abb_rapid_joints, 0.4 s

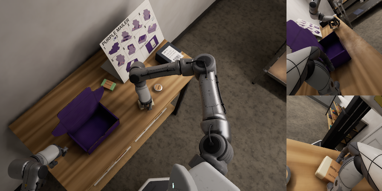R joints 62 65 -76 96 118 -85 -114, 517 -337 11, 0 0 -100, -88 48 0, 33, tips 14 16 126, 16 83 125, 7 47 78, -11 44 70. L joints 53 61 -50 110 98 -64 -32, 598 192 118, 0 0 -100, -10 99 0, 17, tips 16 -27 122, 18 -74 123, 7 -47 80, -11 -44 71. Torso joints 780. Base. Camera 170 115 1303, 27 -33 -90, -74 -67 2
T_ROB_R: MoveAbsJ [61.7,65.2,-75.9,96.2,117.9,-85.3,-113.9], vmax, fine, tool0;
T_ROB_R: g_MoveTo 32.8;
T_ROB_R: Set_thumb [13.6,16.0,126.3];
T_ROB_R: Set_index [16.3,83.3,125.4];
T_ROB_R: Set_middle [7.2,46.7,78.2];
T_ROB_R: Set_ring [-10.7,43.7,69.6];
T_ROB_L: MoveAbsJ [53.0,61.1,-49.5,110.1,97.9,-63.6,-32.2], vmax, fine, tool0;
T_ROB_L: g_MoveTo 17.2;
T_ROB_L: Set_thumb [15.9,-27.3,122.2];
T_ROB_L: Set_index [17.7,-74.2,123.1];
T_ROB_L: Set_middle [6.8,-47.3,80.0];
T_ROB_L: Set_ring [-10.8,-43.6,70.9];
Set_torso [780.5];
Set_base [0.0,0.0,0.0];

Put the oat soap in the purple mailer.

T_ROB_R: MoveAbsJ [62.1,67.6,-74.5,97.9,120.1,-83.9,-109.2], vmax, fine, tool0;
T_ROB_R: g_MoveTo 17.2;
T_ROB_R: Set_thumb [14.6,34.0,122.3];
T_ROB_R: Set_index [18.3,67.3,120.4];
T_ROB_R: Set_middle [7.2,46.8,73.1];
T_ROB_R: Set_ring [-10.7,43.7,65.6];
T_ROB_L: MoveAbsJ [53.0,61.2,-49.5,110.2,97.9,-63.5,-32.1], vmax, fine, tool0;
T_ROB_L: g_MoveTo 17.4;
T_ROB_L: Set_thumb [16.0,-27.1,121.7];
T_ROB_L: Set_middle [6.8,-47.4,80.1];
T_ROB_L: Set_ring [-10.8,-43.6,71.0];
